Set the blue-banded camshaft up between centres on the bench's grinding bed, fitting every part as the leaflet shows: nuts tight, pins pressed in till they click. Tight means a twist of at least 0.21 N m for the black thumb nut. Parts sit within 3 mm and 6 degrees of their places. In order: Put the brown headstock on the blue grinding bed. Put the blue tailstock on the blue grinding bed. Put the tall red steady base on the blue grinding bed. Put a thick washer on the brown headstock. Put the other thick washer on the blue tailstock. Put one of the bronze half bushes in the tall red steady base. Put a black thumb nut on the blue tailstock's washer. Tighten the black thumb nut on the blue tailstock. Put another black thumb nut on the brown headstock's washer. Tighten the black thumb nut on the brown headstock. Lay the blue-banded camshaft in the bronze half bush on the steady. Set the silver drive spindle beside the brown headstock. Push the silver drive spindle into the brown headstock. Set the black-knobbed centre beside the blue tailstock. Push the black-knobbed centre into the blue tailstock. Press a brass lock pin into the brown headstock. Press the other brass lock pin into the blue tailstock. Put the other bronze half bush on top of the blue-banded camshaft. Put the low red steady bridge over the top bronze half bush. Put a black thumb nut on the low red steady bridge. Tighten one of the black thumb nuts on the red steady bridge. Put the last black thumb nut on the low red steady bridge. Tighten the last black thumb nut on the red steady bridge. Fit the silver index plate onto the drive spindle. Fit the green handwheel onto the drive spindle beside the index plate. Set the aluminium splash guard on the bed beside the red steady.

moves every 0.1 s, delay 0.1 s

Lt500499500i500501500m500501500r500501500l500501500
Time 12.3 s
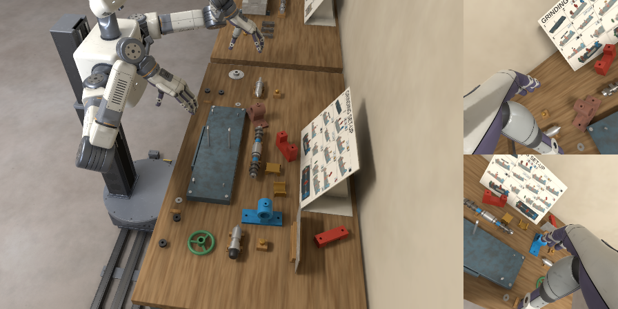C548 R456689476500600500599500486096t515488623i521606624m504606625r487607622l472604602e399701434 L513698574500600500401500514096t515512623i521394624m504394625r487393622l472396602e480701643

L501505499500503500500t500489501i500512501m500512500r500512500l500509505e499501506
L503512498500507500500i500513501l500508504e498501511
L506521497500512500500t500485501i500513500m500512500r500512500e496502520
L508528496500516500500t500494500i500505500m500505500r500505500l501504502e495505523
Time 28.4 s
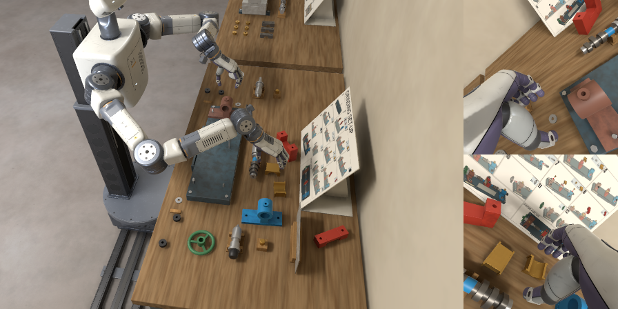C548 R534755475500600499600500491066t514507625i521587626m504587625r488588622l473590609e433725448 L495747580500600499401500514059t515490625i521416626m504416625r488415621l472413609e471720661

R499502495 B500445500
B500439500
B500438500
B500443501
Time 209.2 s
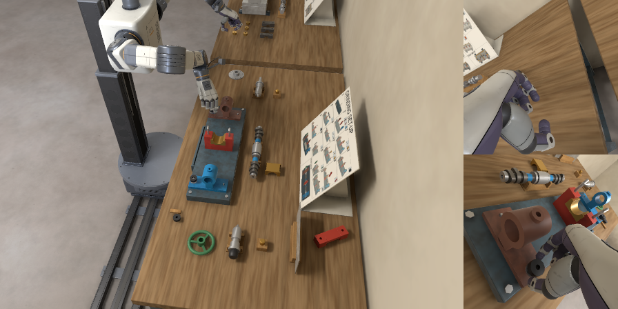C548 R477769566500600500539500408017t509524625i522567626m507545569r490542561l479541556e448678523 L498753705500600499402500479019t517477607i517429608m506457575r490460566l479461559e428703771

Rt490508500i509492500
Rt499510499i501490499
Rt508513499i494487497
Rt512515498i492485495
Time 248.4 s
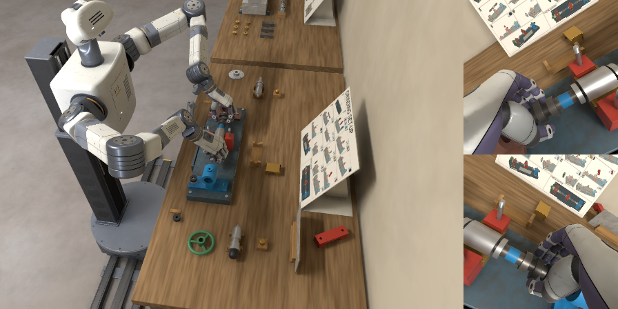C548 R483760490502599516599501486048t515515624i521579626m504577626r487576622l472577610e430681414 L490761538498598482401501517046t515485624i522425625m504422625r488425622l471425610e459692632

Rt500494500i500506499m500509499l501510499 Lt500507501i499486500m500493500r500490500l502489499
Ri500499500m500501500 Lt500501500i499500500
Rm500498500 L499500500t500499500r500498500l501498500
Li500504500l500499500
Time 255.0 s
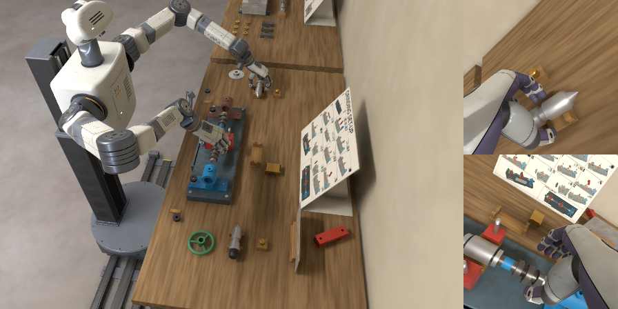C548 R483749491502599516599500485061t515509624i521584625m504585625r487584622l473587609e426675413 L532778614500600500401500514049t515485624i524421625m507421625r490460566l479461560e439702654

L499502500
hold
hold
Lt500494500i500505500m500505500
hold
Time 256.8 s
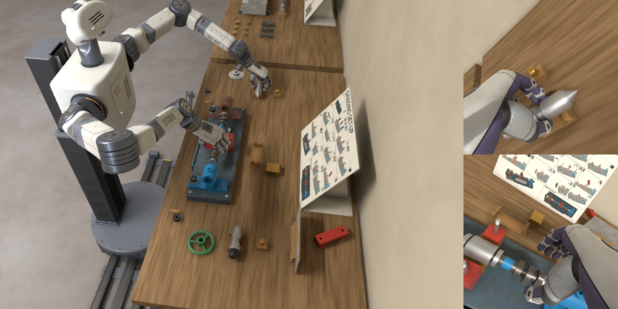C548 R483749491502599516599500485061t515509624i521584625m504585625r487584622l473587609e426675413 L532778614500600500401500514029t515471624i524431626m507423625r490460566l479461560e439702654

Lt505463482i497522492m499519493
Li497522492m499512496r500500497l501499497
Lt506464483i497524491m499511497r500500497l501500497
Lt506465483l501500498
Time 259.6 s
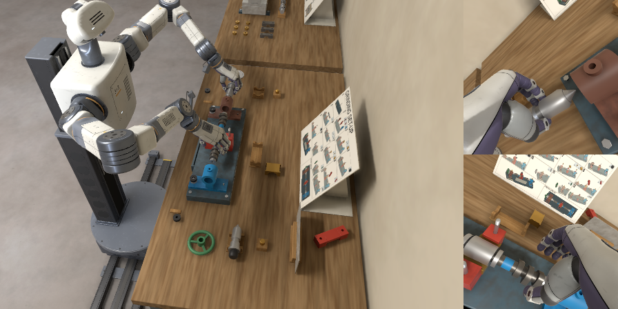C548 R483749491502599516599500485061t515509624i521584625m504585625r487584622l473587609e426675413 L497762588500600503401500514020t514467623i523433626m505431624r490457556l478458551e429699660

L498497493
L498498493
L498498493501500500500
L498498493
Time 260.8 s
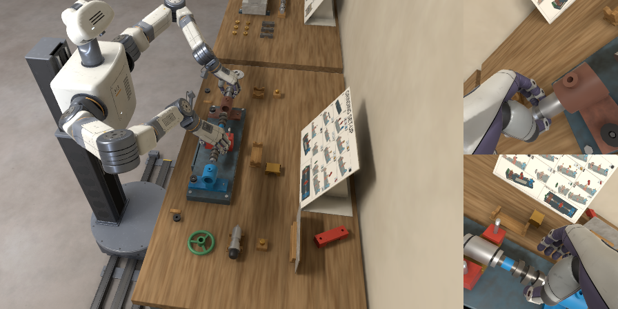C548 R483749491502599516599500485061t515509624i521584625m504585625r487584622l473587609e426675413 L496762581500600505401500512020t514467623i523433626m505431624r490457556l478458551e436697656

L499498494
L498498494e505496496
L498497494e504495497
L499497494e504495497
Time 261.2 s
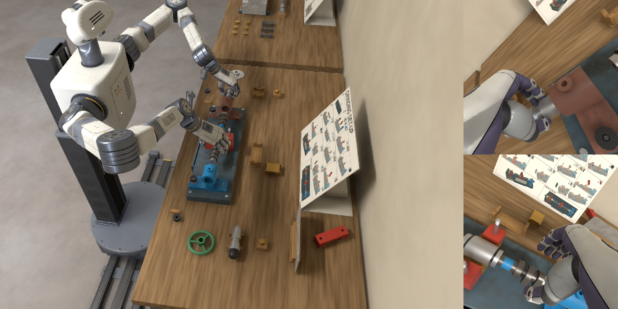C548 R483749491502599516599500485061t515509624i521584625m504585625r487584622l473587609e426675413 L495762579500600505401500512020t514467623i523433626m505431624r490457556l478458551e438696655

L499498494
L499498495
L499498495t506465483i498526490
hold
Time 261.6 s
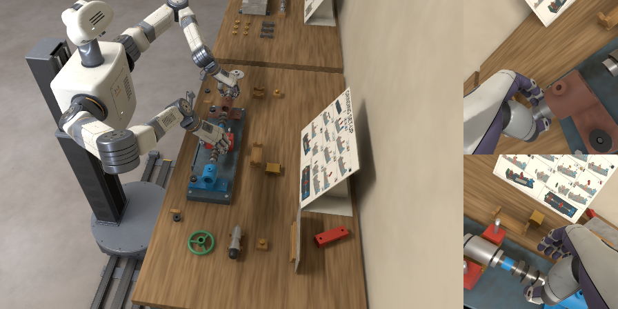C548 R483749491502599516599500485061t515509624i521584625m504585625r487584622l473587609e426675413 L495762577500600505401500512020t514467623i523433626m505431624r490457556l478458551e439695653

L499498498
hold
hold
L498499499t504474489i495518494m500508497
Lt501492498i498505499m500502499
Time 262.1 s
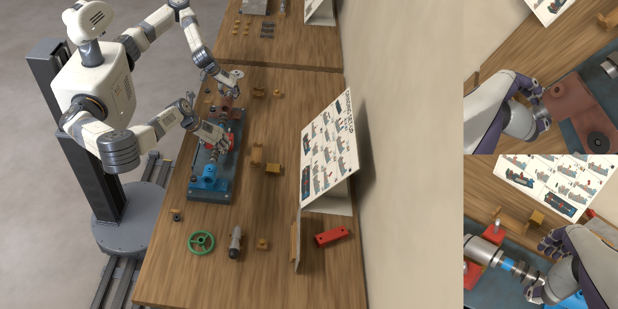C548 R483749491502599516599500485061t515509624i521584625m504585625r487584622l473587609e426675413 L495762576501600505401500512020t514467623i527433626m506431624r490457556l478458551e440695653

Lt500501500i500499500m500499500
L499499500t500503500i501497500m500497500
Lt500506500i501496500m500495500
Lt501519500i500486499m500484500r500501502l500501501
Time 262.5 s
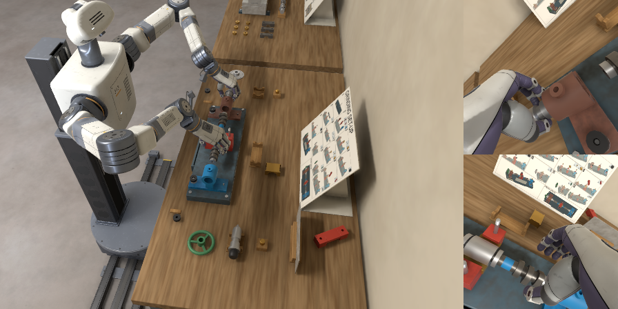C548 R483749491502599516599500485061t515509624i521584625m504585625r487584622l473587609e426675413 L495762576501600505401500512026t514470624i527430626m506428625r490457556l478458551e440695653

Li498488499m500489500r500502506l501502505
Lt501512500i497493499m500496500r500502504l500501504
Lt500503500m500503500r500501506l501502504
Lr500501505l501502503
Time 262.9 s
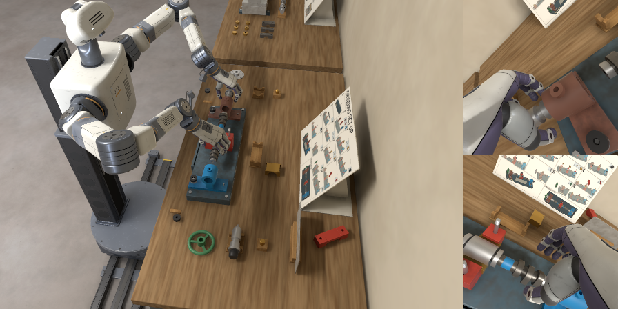C548 R483749491502599516599500485061t515509624i521584625m504585625r487584622l473587609e426675413 L495762576501600505401500512054t515487624i525419625m506418625r490459560l478460555e440695653

Ll501501503
hold
L500500502r500500501
L502501510499500500500r500500501l500500501
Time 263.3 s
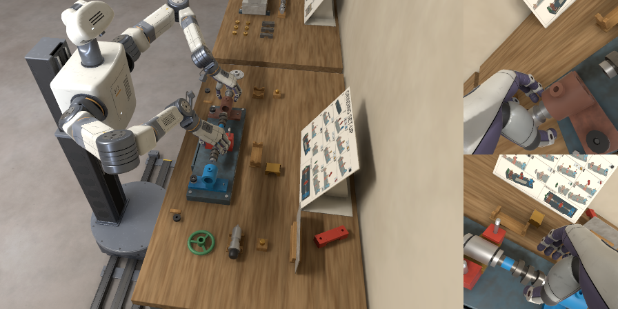C548 R483749491502599516599500485061t515509624i521584625m504585625r487584622l473587609e426675413 L495762576501600505401500512053t515487624i524419625m506420625r490460565l479461558e439695653

L503501518498501500500
L505502524497501500500
L505502524497501500500l500499501
L505502523
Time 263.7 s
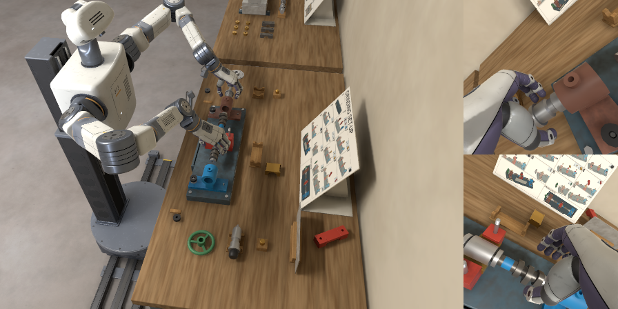C548 R483749491503599516599500485061t515509624i521584625m504585625r487584622l473587609e426675413 L496762584501600502401500513053t515487624i524419625m506420625r490460566l478461559e432699659

L503501519498501501500
L502500511
hold
Ll501500500
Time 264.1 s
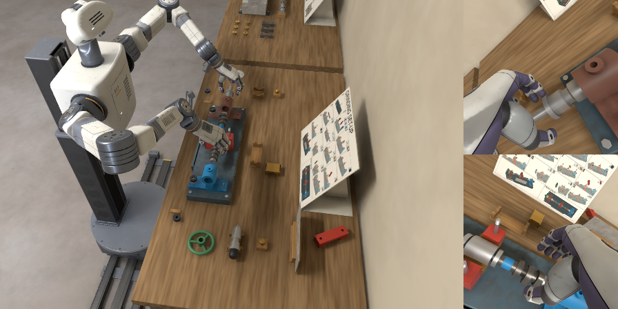C548 R483749491503599516599500485061t515509624i521584625m504585625r487584622l473587609e426675413 L497763589500600500401500514053t515487624i524419625m506420625r490460566l478461560e427700661

hold
Lt500499500i500501500
Lt500495500i500505500m500504500
hold
Lt500495500i500505500m500504500
Lt500496500i500504500m500504500
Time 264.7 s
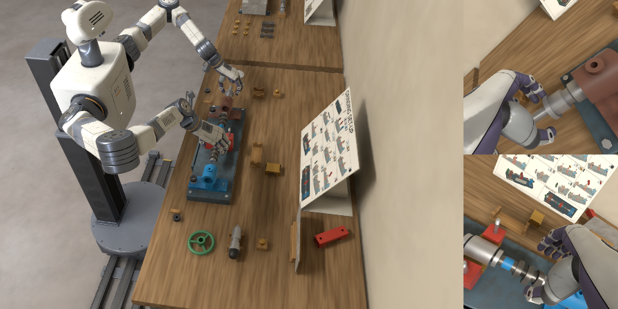C548 R483749491502599516599500485061t515509624i521584625m504585625r487584622l473587609e426675413 L497763589500600500401500514045t515483624i524423625m506423625r490460566l479461560e427700661

Lt500496500i500504500m500504500
Li500504500m500504500
Lt500496500i500504500m500504500
Lm500504500
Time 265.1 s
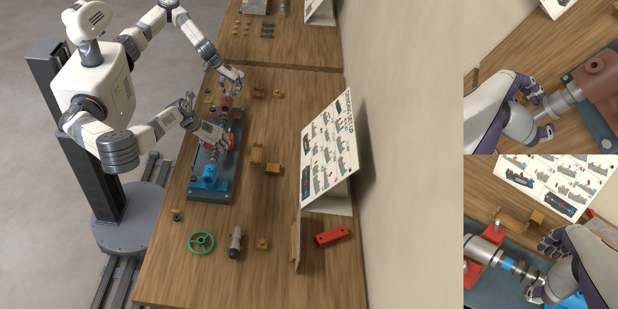C548 R483749491502599516599500485061t515509624i521584625m504585625r487584622l473587609e426675413 L497763589500600500401500514036t515479624i524428625m506428625r490460566l479461560e427700661

Lt500496500i500504500m500504500
Lt500496500m500504500
Lt500496500i500503500m500504500
Lt500496500i500503500m500504500
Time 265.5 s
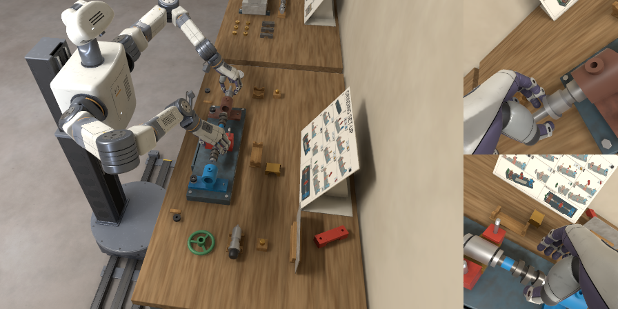C548 R483749491502599516599500485061t515509624i521584625m504585625r487584622l473587609e426675413 L497763589500600500401500514027t515475624i524432625m506433625r490460566l479461560e427700661

Lt500496500i500503500m500504500
Lt500496500i500503500m500504500
Lt500496500i500503500m500504500
Lt500496500i500503500m500504500
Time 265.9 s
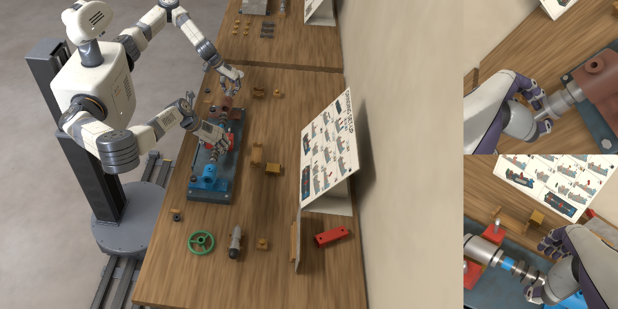C548 R483749491502599516599500485061t515509624i521584625m504585625r487584622l473587609e426675413 L497763589500600500401500514018t515470624i524436625m506438625r490460566l479461560e427700661

Lt500496500i500504500m500504500
Lt499500500i500504500m500504500
Li500504500m500499500
Lt500501500i500504500m500499500
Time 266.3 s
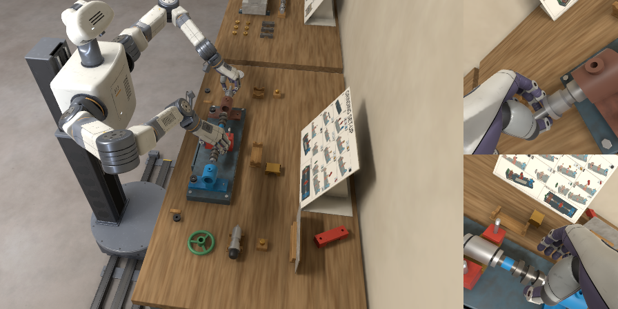C548 R483749491502599516599500485061t515509624i521584625m504585625r487584622l473587609e426675413 L497763589500600500401500514013t515469625i524440625m506441626r490460566l479461560e427700661

hold
Lt501492498i499502499m500504499r500500499l500500499
Lt501486496i499505498m500507497r500500497l500500497
Lt501482494i498507497m500509496
Lt501489496i499505498m500506497r500500497l501500497
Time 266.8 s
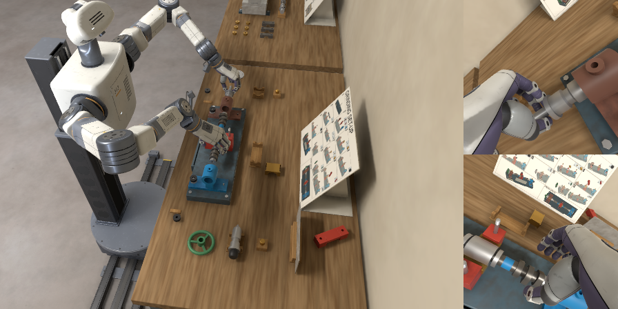C548 R483749491502599516599500485061t515509624i521584625m504585625r487584622l473587609e426675413 L497763589500600500401500514010t515467624i524441625m506441625r490460564l479461558e427700661

Lt501489497m499506498r500500497l501499498
Ll501499498
Lr500500497l500500498
hold
L500499499501500499500r500499497l500500498
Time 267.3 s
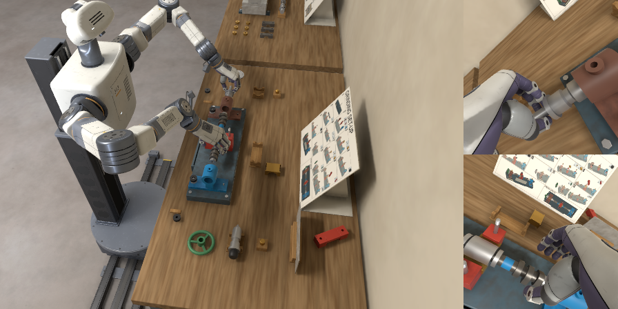C548 R483749491502599516599500485061t515509624i521584625m504585625r487584622l473587609e426675413 L497763589500600500401500514010t515467624i523441625m506441625r490460560l479460554e427700661

L500498497503500499500
L500497495504500499500
L500496494504501499500t501488496m500507497r500499498l500499498
L499497493t501489497
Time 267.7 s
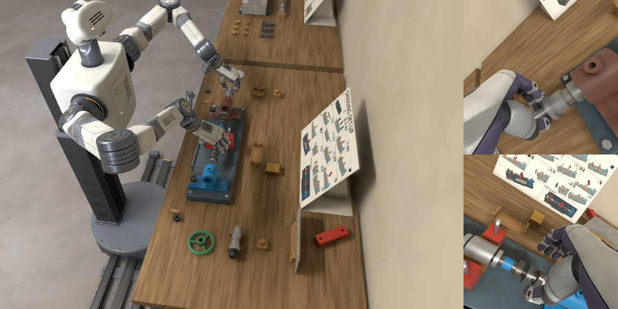C548 R483749491502599516599500485061t515509624i521584625m504585625r487584622l473587609e426675413 L497762588501600504401500514010t515467624i523442625m506441625r490459558l479460553e429699660

L499499493501500500500t501487496
L499500493t501488496r500499499l500499499e506494497
L499500494t501489497
L499499494m500506497r499498499
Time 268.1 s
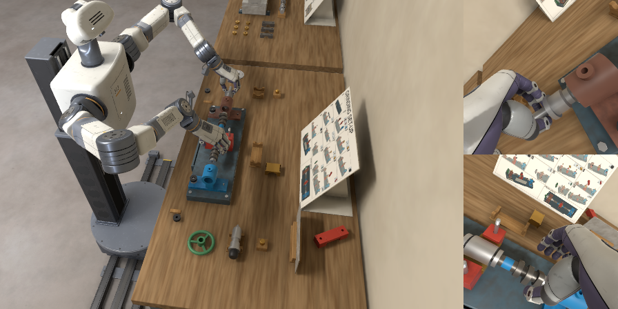C548 R483749491503599516599500485061t515509624i521584625m504585625r487584622l473587609e426675413 L497762586501600505401500514010t515467624i523442625m506442625r490458556l478459551e431698659

L499499493t501487496m500507497
L499499493t501488496m500506497
L499500493t501487496m499507497
L499500493t501485495i499505498
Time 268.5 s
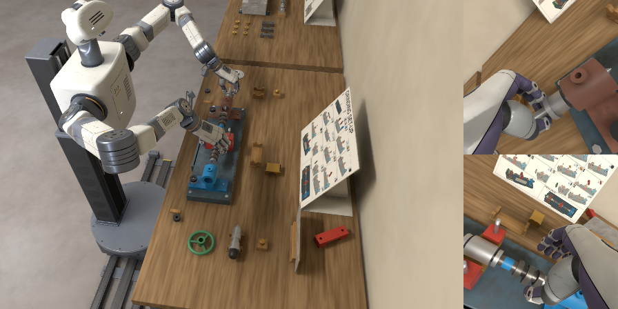C548 R483749491502599516599500485061t515509624i521584625m504585625r487584622l473587609e426675413 L497762584501600505401500514010t515467624i523442625m507442625r489457555l478458551e434697657

L499499493t501483494i499506498m499508496
L499499494
L499499494
L499499494t501484495
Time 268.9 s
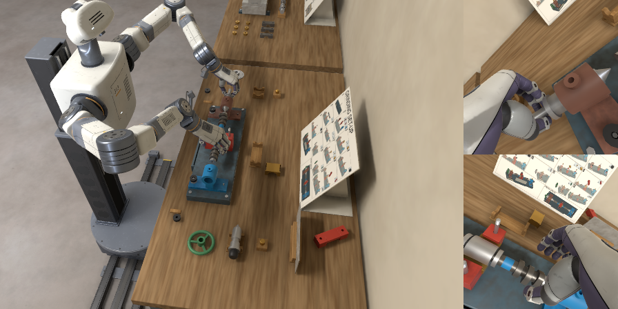C548 R483749491502599516599500485061t515509624i521584625m504585625r487584622l473587609e426675413 L496762581501600505401500514010t515466624i523442625m506442625r489457555l478458551e435697656

L499499493
L499499493
L499499493
L499499493
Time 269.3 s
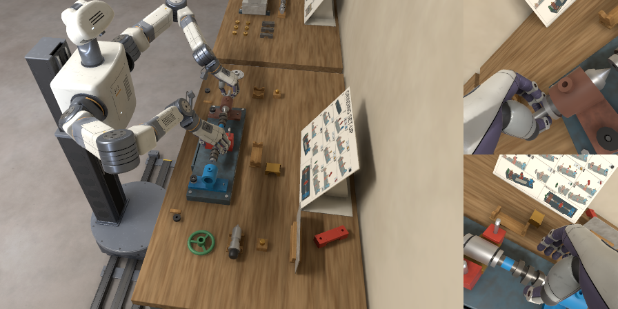C548 R483749491502599516599500485061t515509624i521584625m504585625r487584622l473587609e426675413 L496762579501600505401500514010t515466624i523442625m506442625r489457555l478458551e438696655

L499499494
L499499494
L499499495
hold
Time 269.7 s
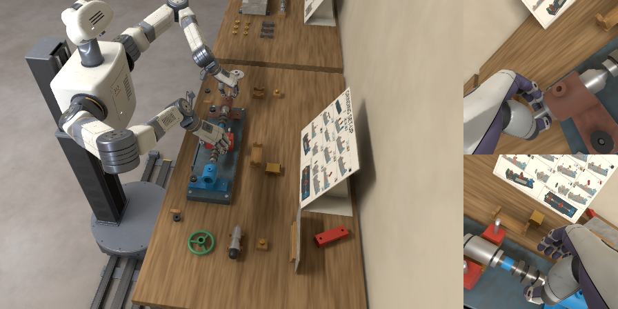C548 R483749491502599516599500485061t515509624i521584625m504585625r487584622l473587609e426675413 L496762577501600505401500514010t514466624i523442625m506442625r489457555l478458551e439696653

hold
hold
L500499499500500500500
hold
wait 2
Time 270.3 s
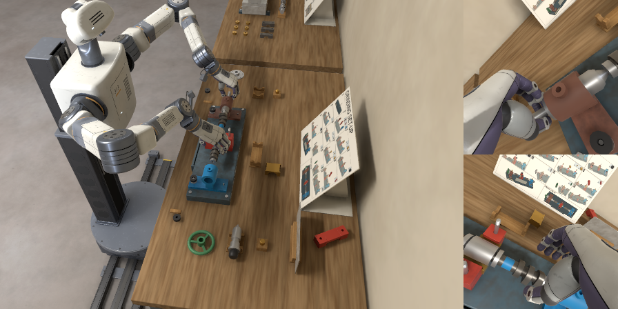C548 R483749491502599516599500485061t515509624i521584625m504585625r487584622l473587609e426675413 L496762577501600505401500514011t514467624i523441625m506441625r489457555l478458551e439696653

Lt502487496i500504499m500507497
Lt501495499i500502500m500503499
Lt500501500i500499500m500499500
Lt500503500i500497500m500497500
Lt500504500i500495500m500495500
Lt500508500i500490500m500491500r500501502l500501501
Lt501506500i500489500r500502506l501502505
Li501490500r500502504l501502504
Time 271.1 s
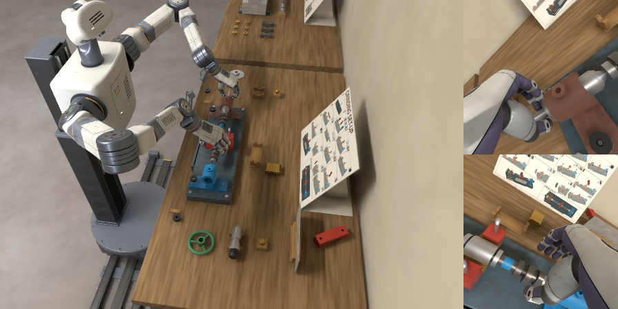C548 R483749491502599516599500485061t515509624i521584625m504585625r487584622l473587609e426675413 L496761576501600505401500514024t514474625i523434625m506434625r490457556l478459551e439696653

L500501500i501495500r500502507l501502506
Li500501500
Li500503500r500501505l501500504
hold
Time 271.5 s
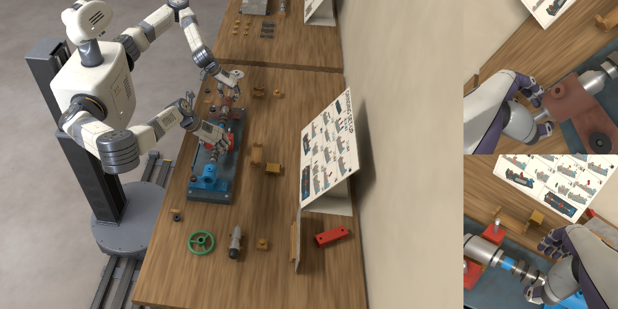C548 R483749491502599516599500485061t515509624i521584625m504585625r487584622l473587609e426675413 L496762576501600505401500514031t515476624i524429625m506431625r490460564l478461558e439696653

L500499500
L500490499
L500479498
L500474499500501500500
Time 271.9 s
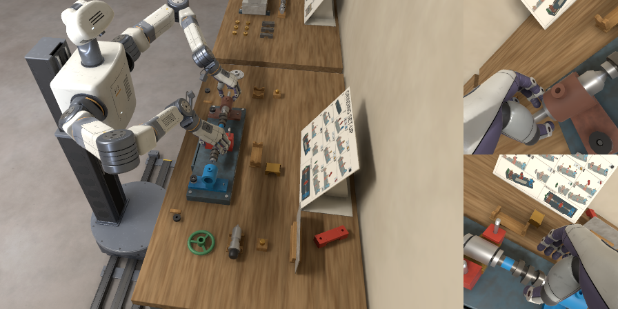C548 R483749491502599516599500485061t515509624i521584625m504585625r487584622l473587609e426675413 L496759576501600505401500514030t515476624i524430625m506431625r490460566l479461559e439695653

L499476500
L500485500
hold
hold
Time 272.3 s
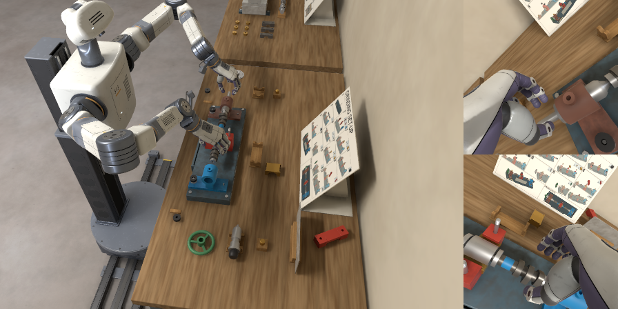C548 R483749491503599516599500485061t515509624i521584625m504585625r487584622l473587609e426675413 L496752576501600505401500515030t515476624i524430625m506431625r490460566l479461559e438693654

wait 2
Ri500501500
Rt500496501i500506501m500503501r500495499l500499500
Rt500489501i501510501m501510501r500479490l502485500
Rt500483500i502517500m501517501r502460470l504464489
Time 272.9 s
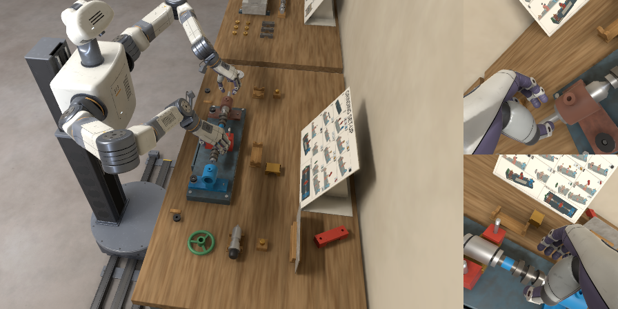C548 R483749491502599516599500485066t515506625i521589626m504586625r487581621l473585609e426675413 L496752576501600505401500515030t515476624i524430625m506431625r490460566l479461559e438693654

Rt500484498i502515498m502518500r503462455l506455465
Rr502479457l504470453
Rr501495478l502489466
Rr500500493
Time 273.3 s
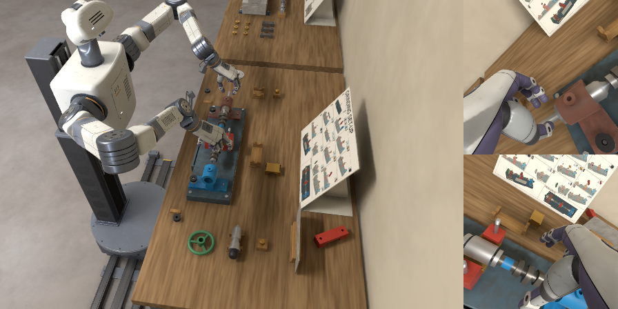C548 R483749491502599516599500485096t515489623i523605624m506606626r490539572l479538569e426675413 L496752576501600505401500515030t515476624i524430625m506431625r490460566l479461559e438693654

Rr500500498
R501495498t500510501i500487501m500490499r500501496l500501496
R502486493t500511501i500485501m500488499
R505481481499500500500t500514501i500487501m500489500
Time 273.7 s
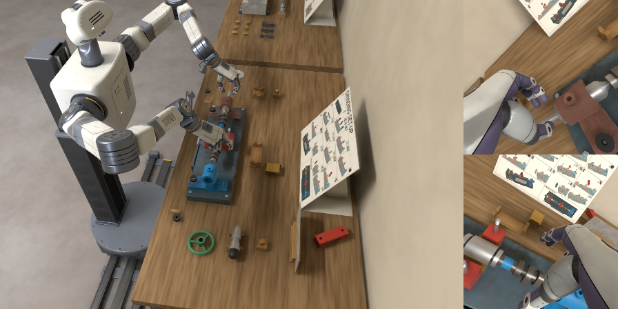C548 R483748490503599516599500485090t515494624i523597626m506601625r490540567l479539561e425674412 L496752576501600505401500515030t515476624i524430625m506431625r490460566l479461559e438693654

R508489463498500501500t500512500i500489500m500487500
R512498448497500501500t500512500i500489500m500488500
R513505442497500501500t500511500i500491500m500488500e468513474
R514505440497500500500t500509500i500499500m500497500r500500499e469513478
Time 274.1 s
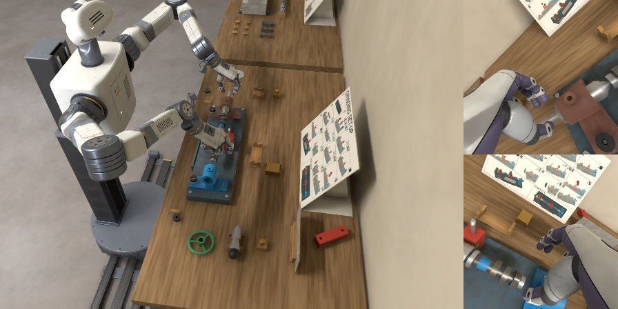C548 R486744475502599513599500485060t515509625i523582626m506585625r490541566l478539559e414677404 L496752576501600505401500515030t515476624i524430625m506431625r490460566l479461559e438693654

R514505441497500500500t500501500i500498500m500497500r500499500e471518479
R514505442496500500500t500508499i500494499m500495499r500500499e476525481
R514507441496500500500t501521496i499486498m500487498r500500497l501500498e478523484
R514507440496500500500t500504500i500498500m500498500r500501500l501500500e480517488
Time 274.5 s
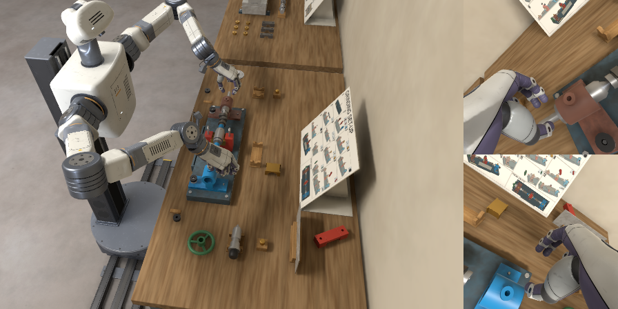C548 R492746452501600509599500486046t515517624i523577625m506579625r490540566l478539559e404685396 L496752576501600505401500515030t515476624i524430625m506431625r490460566l479461559e438693654

R513506442497500501500t500493501i501505501m500503501r500500501l500500501e483511491
R514505441497500501500i501508501e488509494
R514505442497500500500e490508495
R514509443496500500500e495508497
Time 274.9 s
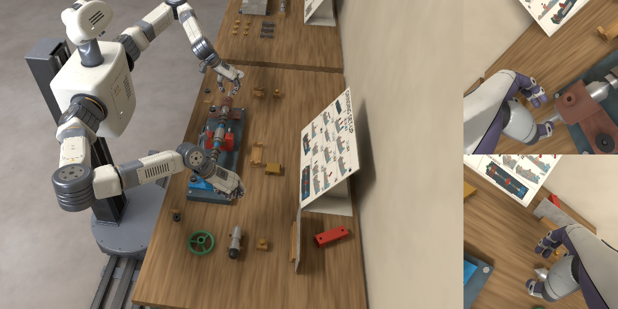C548 R497749429500600505599501486048t515516625i524579626m506579625r490540566l478539560e398689393 L496752576501600505401500515030t515476624i524430625m506431625r490460566l479461559e438693654

R512515448497500500500
R510523456497500500500e502514498
R507531469e503517498
R504534482
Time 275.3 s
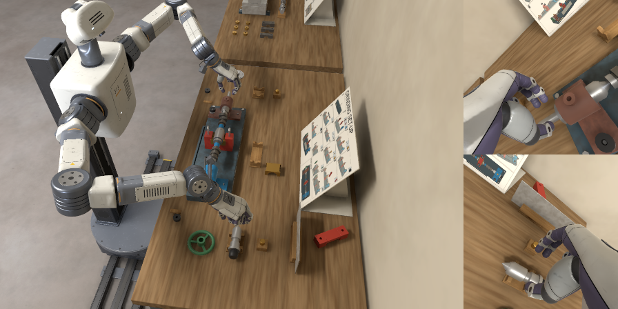C548 R502755410500600501599501486050t515515625i524579626m506579625r490540566l478539560e398694392 L496752576501600505401500515030t515476624i524430625m506431625r490460566l479461559e438693654

R502532492499500500500
R501522498
R500511501
R500503500
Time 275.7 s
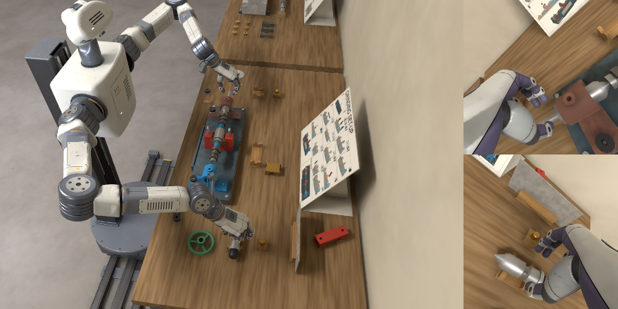C548 R502766406499600500599501486050t515515625i524579626m506579625r490540566l478539560e400697393 L496752576501600505401500515030t515476624i524430625m506431625r490460566l479461559e438693654

hold
hold
R500508501
R500516501
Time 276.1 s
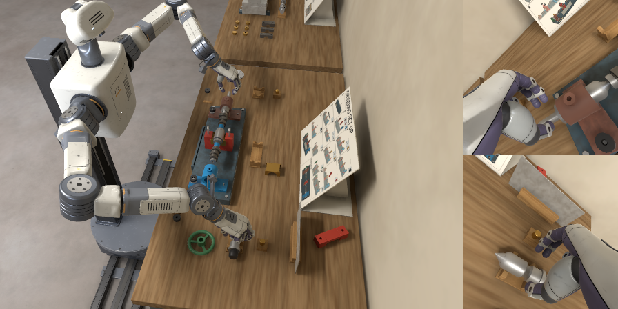C548 R502767406500600500599500486050t515515625i524579626m506579625r490540566l478539560e400697393 L496752576501600505401500515030t515476624i524430625m506431625r490460566l479461559e438693654

R500522501
R500523500
R500521500
R500516500
